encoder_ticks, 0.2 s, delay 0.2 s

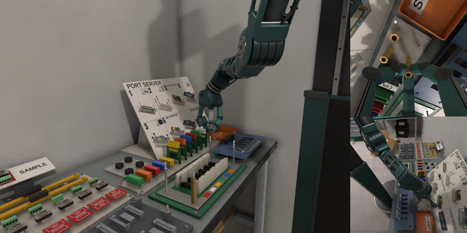R joints 109 27 59 35 -62 119, -25 -480 72, 0 0 -100, -53 85 0, 7, tips 0 -12 151, 10 6 151, -10 6 151. Torso joints 813. Base. Camera 415 270 320, -35 -91 -22, -93 37 -3
3287,2352,2717,2441,1339,3400,7,0,-12,151,10,6,151,-10,6,151,813,0,0,2048

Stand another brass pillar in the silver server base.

3283,2329,2919,2417,1168,3478,0,0,0,145,-8,-5,140,7,-4,140,813,0,0,2048
